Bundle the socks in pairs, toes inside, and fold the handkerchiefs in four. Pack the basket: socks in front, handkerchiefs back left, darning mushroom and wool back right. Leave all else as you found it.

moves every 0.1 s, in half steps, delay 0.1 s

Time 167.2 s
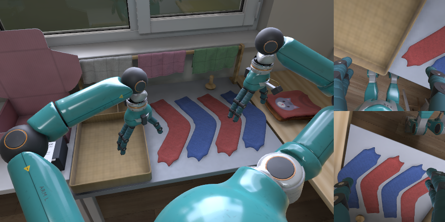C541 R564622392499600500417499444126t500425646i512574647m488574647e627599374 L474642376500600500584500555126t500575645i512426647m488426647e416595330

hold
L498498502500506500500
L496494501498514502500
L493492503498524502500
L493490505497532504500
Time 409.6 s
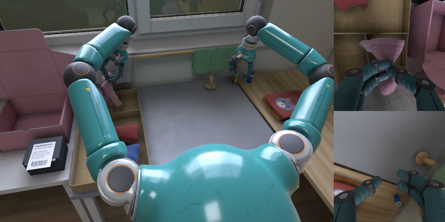C541 R575634468497598517434485574027t500478646i512521646m488521647e628603409 L433630453458590492410457489000t500506643i512494645m488494645e431589389

L438516494500494510500
L440516494500494510500
L450514496501496508500
L464510496501496506500
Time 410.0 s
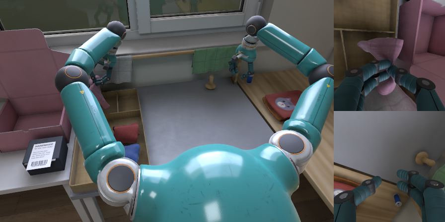C541 R575634468497598517434485574027t500478646i512521646m488521647e628603409 L419633452452587490414451485000t500506643i512494645m488494645e425591387

L482504499501498504500
hold
L500500500
hold
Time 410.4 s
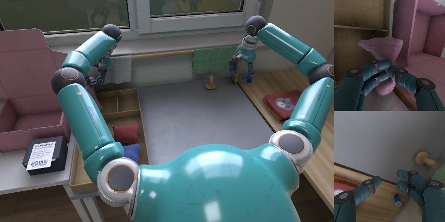C541 R575634468497598517434485574027t500478646i512521646m488521647e628603409 L414634451449586490416448483000t500505643i512494645m488494645e423592386

hold
hold
hold
hold
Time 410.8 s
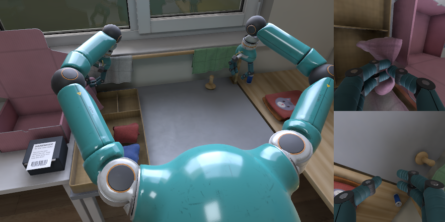C541 R575634468497598517434485574027t500478646i512521646m488521647e628603409 L414634451449586490416448483000t500505643i512494645m488494645e423592386

hold
hold
hold
hold
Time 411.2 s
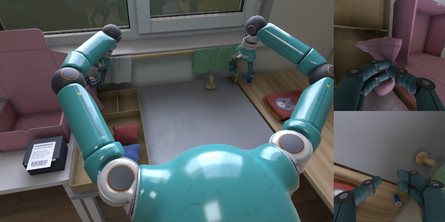C541 R575634468497598517434485574027t500478646i512521646m488521647e628603409 L414634451449586490416448483000t500505643i512494645m488494645e423592386

hold
hold
hold
hold
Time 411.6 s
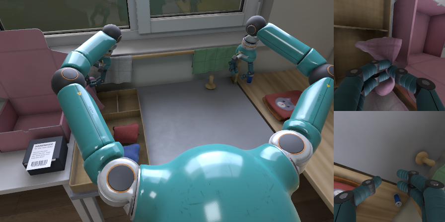C541 R575634468497598517434485574027t500478646i512521646m488521647e628603409 L414634451449586490416448483000t500505643i512494645m488494645e423592386

hold
hold
hold
hold
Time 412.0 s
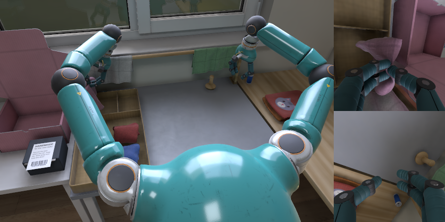C541 R575634468497598517434485574027t500478646i512521646m488521647e628603409 L414634451449586490416448483000t500505643i512494645m488494645e423592386

hold
hold
hold
L500502500
L498506500
